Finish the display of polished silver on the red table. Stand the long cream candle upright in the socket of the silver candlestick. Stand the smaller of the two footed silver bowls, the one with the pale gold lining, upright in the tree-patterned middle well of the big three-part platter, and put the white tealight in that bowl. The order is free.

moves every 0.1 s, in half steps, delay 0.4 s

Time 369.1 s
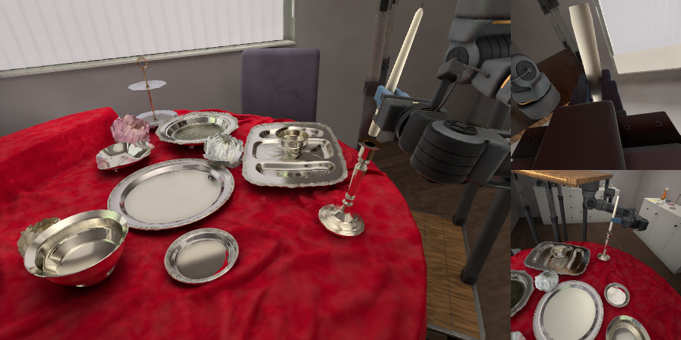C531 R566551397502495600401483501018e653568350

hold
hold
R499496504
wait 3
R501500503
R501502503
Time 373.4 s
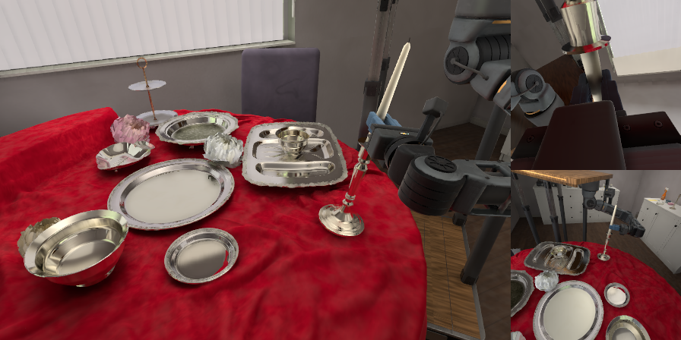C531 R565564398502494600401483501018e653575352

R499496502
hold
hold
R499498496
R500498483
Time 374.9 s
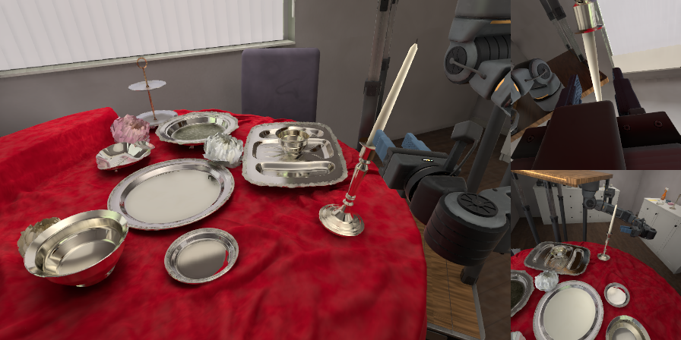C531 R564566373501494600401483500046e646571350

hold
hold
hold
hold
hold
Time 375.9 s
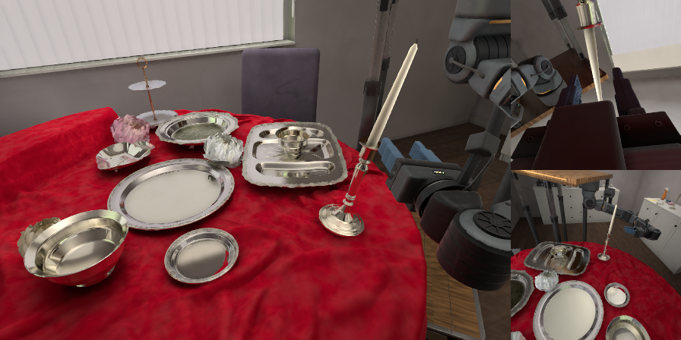C531 R564566368502494600401483501046e644570350

hold
hold
hold
hold
hold
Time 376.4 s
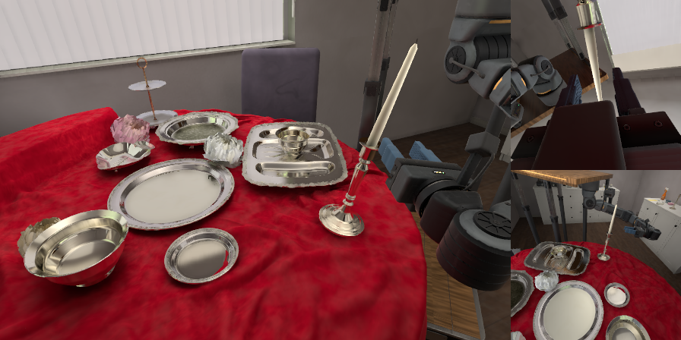C531 R564566368502494600401483501046e644570350

done
